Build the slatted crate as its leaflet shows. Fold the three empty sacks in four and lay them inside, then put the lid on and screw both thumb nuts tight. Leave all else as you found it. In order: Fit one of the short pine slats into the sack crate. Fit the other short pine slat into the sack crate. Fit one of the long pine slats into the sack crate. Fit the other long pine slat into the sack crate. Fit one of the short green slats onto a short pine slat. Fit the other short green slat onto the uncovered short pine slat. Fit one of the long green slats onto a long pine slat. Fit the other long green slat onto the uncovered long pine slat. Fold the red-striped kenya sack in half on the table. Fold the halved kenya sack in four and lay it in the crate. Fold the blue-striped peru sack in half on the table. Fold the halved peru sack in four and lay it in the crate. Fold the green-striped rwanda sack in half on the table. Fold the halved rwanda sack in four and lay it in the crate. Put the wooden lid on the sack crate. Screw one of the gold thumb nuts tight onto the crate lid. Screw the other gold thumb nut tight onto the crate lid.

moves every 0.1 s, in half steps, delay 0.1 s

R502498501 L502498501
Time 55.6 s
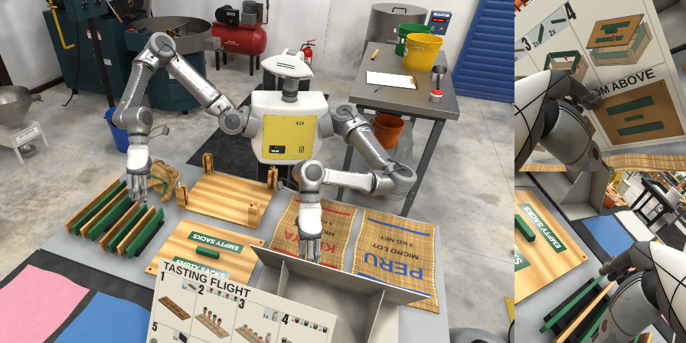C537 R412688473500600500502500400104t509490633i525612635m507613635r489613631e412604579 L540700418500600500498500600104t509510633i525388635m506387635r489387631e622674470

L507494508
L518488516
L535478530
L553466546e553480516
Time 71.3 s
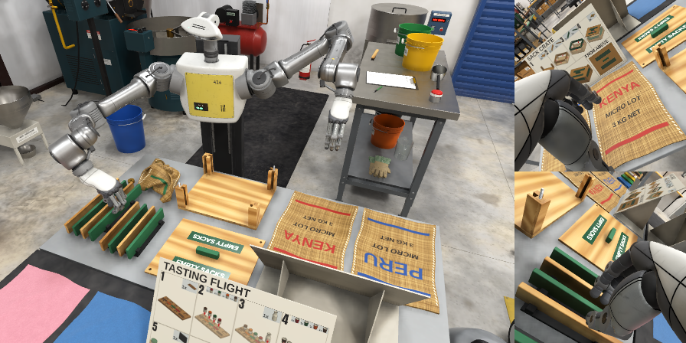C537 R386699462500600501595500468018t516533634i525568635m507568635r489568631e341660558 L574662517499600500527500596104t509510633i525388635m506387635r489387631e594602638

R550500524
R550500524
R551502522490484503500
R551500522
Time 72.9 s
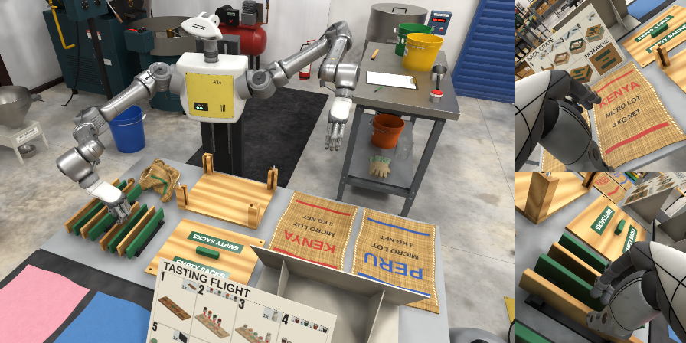C537 R387711463499600500595500468018t516533634i525568635m507568635r489568631e341667559 L574662517499600500527500596104t509510633i525388635m506387635r489387631e594602638

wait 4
R550478524
hold
R550478524
hold
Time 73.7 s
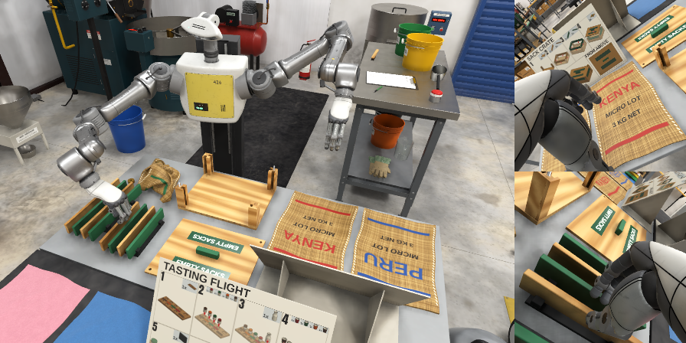C537 R387711463499600500595501468018t516533634i525568635m507568635r489568631e341667559 L574662517499600500527500596104t509510633i525388635m506387635r489387631e594602638

hold
R547482521
R545484520
R544488519493486499500
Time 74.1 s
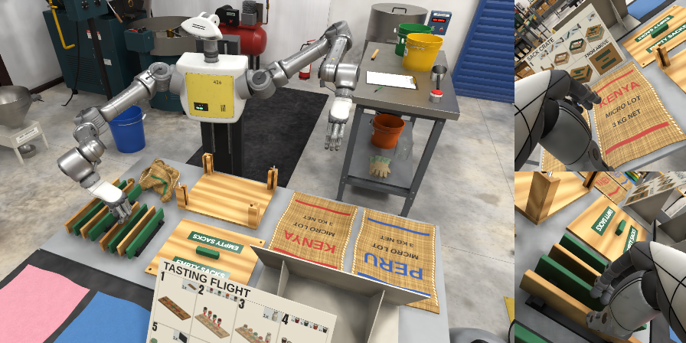C537 R387711463499600500595500469018t516533634i525568635m507568635r489568631e341667559 L574662517499600500527500596104t509510633i525388635m506387635r489387631e594602638

R544492519
R547496518
R548498520493484499500
R550498521
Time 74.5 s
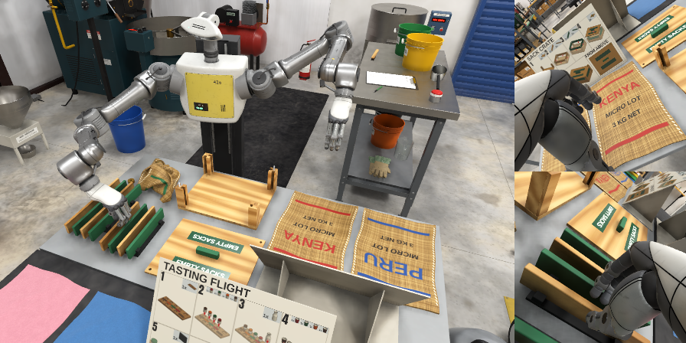C537 R387714462500600500595500468018t516533634i525568635m507568635r489568631e341669559 L574662517499600500527500596104t509510633i525388635m506387635r489387631e594602638

R551496522
R553492523
R554494522
hold
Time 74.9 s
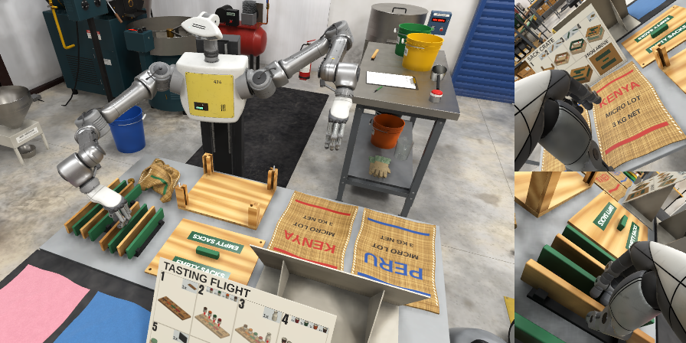C537 R386716462501600499595499468017t516533634i525568635m506566634r489568631e342670559 L574662518499600500527500596104t509510633i525388635m506387635r489387631e594602638

Rm500503502
Rm500504503
hold
Rm500505503
R551492522
R551490522494484501500m500505503
